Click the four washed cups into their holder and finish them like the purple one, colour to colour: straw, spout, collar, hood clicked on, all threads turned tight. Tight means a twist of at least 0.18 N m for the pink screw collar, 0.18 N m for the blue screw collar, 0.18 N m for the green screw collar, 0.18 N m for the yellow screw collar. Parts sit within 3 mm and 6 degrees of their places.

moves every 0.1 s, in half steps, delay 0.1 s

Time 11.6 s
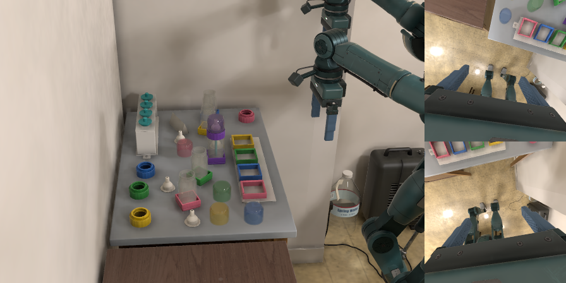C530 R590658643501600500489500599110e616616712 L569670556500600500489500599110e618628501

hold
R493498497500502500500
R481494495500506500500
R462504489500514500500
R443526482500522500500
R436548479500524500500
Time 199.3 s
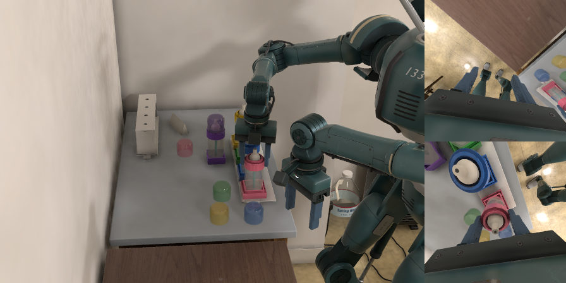C530 R531714583500600500594500466056e548663656 L550695498501600500449500586072e605631448

R500504500500608500500
R500504500500608500500
R500506500500606500500
R500506500500606500500
R500506500500608500500
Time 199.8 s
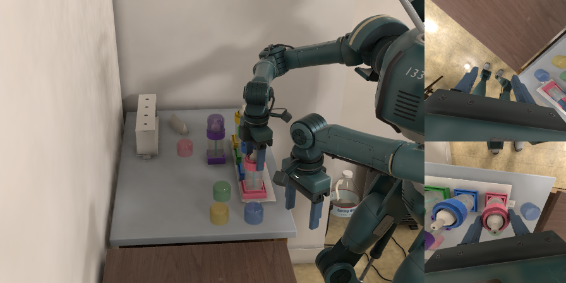C530 R531714583501600500520500402056e549667655 L550694498501600500449500586072e605631448

R500506500500608500500
R500506500500608500500
R500506500500608500500
R500506500500606500500
R500506500500582500500e504508499
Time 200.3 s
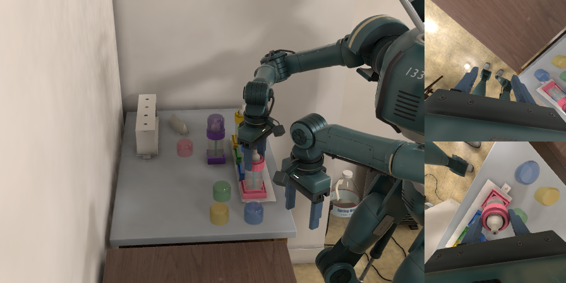C530 R531714583501600500433501425056e550671654 L550694498501600500449500586072e605631448

R501504502502542499500
R501502502500516500500
hold
hold
R499502502500504500516
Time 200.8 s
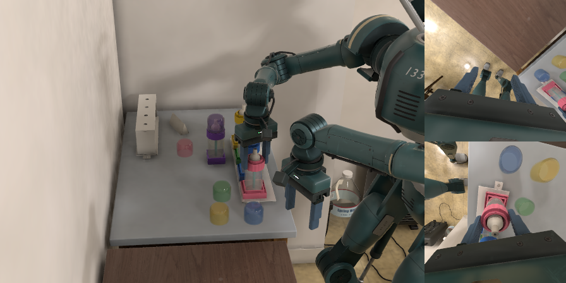C530 R531714583501600500411500454056e551672654 L550695498501600500449500586072e605630448

R499500502
hold
R500494500
R500478500
R499458498
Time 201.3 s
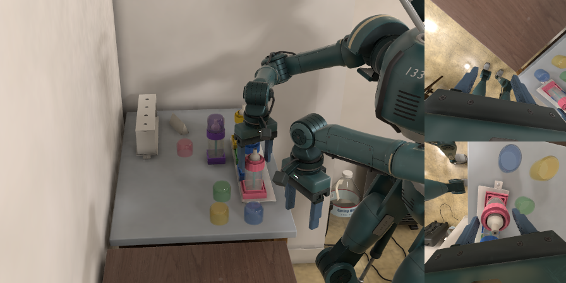C530 R531712583501600500411500455073e551671654 L550694498501600500449500586072e605630448

R496438493e479458491
R489428484e471438485
R473448470e470448469
R459478451e470458452
R447512436e471472435
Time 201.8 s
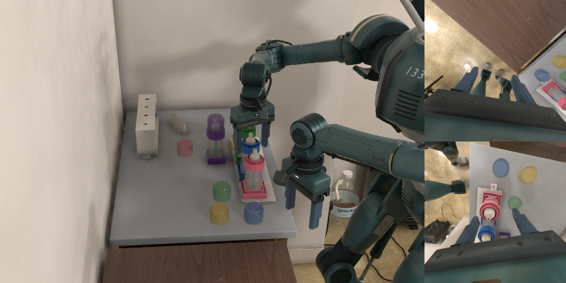C530 R527699578501600500411501455073e545661650 L550694498501600500449500586072e605630448

R436538427
R436556427
R441566431
R450576439
R459582451
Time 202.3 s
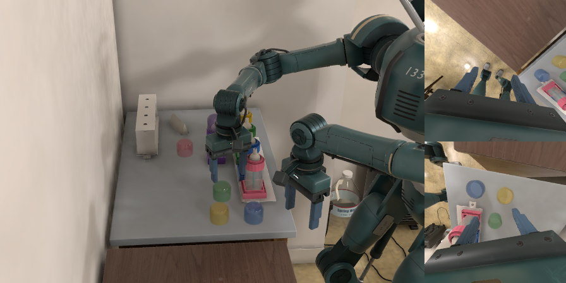C530 R509714557501600500410501455073e540661625 L550694498501600500449500586072e605630448

R476572474
R489554489501500502500
R497530497
R499510498
hold
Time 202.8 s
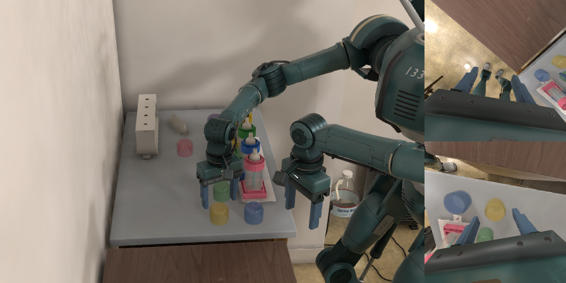C530 R506726553501600500410501456073e541665618 L550694498501600500449500586072e605630448

hold
R500516500500500500497
R500534500
R502550499
R500552500
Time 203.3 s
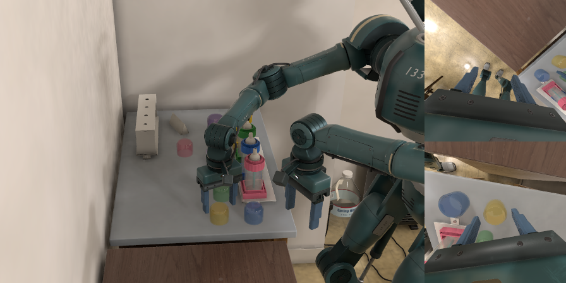C530 R506732553501600500410501456070e543668618 L550694498501600500449500586072e605630448

R500534500
R500510500
hold
R500500500
R500500500500500500476
hold
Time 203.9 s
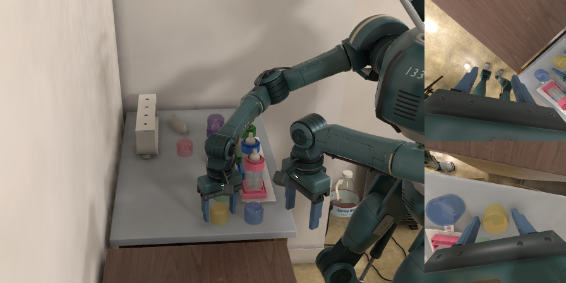C530 R506737553501600500410501455070e543670617 L550694498501600500449500586072e605630448

R500500500
hold
hold
hold
R500496500
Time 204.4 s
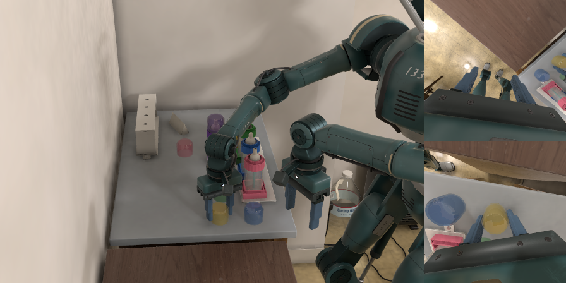C530 R506737553501600500410501455050e543670617 L550694498501600500449500586072e605630448

R501476502500500500495
R502450506
R505424526
R510410549
R514418573499500498500
